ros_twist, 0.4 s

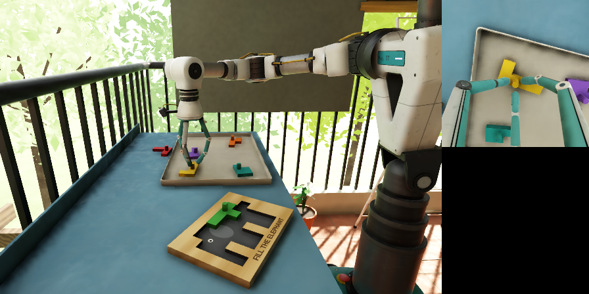R 607 -141 44, -1 0 -100, -20 -98 0, 25, tips 0 -19 199, 16 9 199, -16 9 200. Base. Camera 465 691 386, 5 -94 -33, -100 -5 0

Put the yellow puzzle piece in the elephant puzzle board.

twist: {linear: {x: 0.003, y: 0.001, z: -0.016}, angular: {x: 0.00, y: -0.02, z: 0.00}}
gripper: {position: 0.010}
thumb: {thumb_x: 0.000, thumb_y: 0.015, thumb_z: 0.000}
index: {index_x: -0.016, index_y: -0.010, index_z: 0.000}
middle: {middle_x: 0.014, middle_y: -0.010, middle_z: 0.000}
cmd_vel: {linear: {x: 0.000, y: 0.000}, angular: {z: 0.000}}
